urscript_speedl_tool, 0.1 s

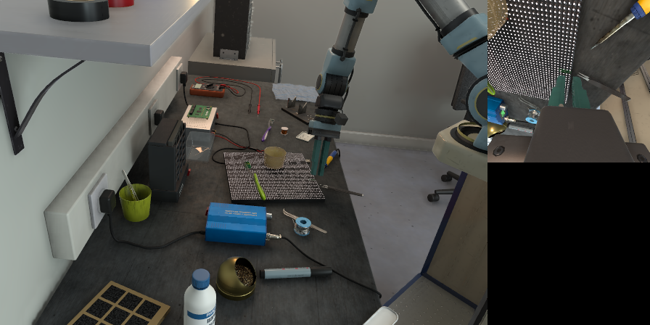R 253 573 975, -7 92 -38, 98 13 13, 10. Camera 616, 4 50 87, 100 -8 0

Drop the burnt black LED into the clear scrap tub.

speedl(in_tool([-0.002, -0.003, 0.019, 0.00, 0.00, 0.00]), a=5)
rq_move(223)
